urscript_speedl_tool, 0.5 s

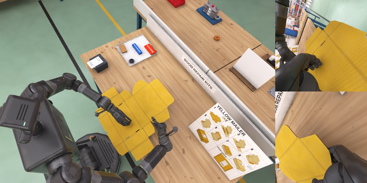R 141 1161 395, -56 14 81, 56 79 25, 52, tips 15 13 124, 21 81 125, 4 80 125, -12 81 122, -28 83 109. L -86 1233 415, 38 90 22, -53 2 85, 79, tips 16 1 124, 21 -93 125, 4 -93 125, -12 -94 122, -28 -94 107. Base. Camera 2060, 1 89 46, 100 -1 0

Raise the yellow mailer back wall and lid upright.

speedl(in_tool([-0.015, -0.033, -0.003, 0.04, -0.12, -0.35]), a=5) # right
rq_move(118) # right
set_thumb([0.000, 0.000, 0.000]) # right
set_index([0.000, -0.002, 0.000]) # right
set_middle([0.000, 0.000, 0.000]) # right
set_ring([0.000, 0.000, 0.000]) # right
set_little([0.000, 0.000, 0.000]) # right
speedl(in_tool([0.013, 0.001, 0.035, -0.01, -0.04, 0.00]), a=5) # left
rq_move(51) # left
set_thumb([-0.001, -0.003, 0.002]) # left
set_index([0.000, 0.000, 0.000]) # left
set_middle([0.000, 0.000, 0.000]) # left
set_ring([0.000, 0.000, 0.000]) # left
set_little([0.000, 0.000, 0.000]) # left
set_base([0.000, 0.000, 0.000])
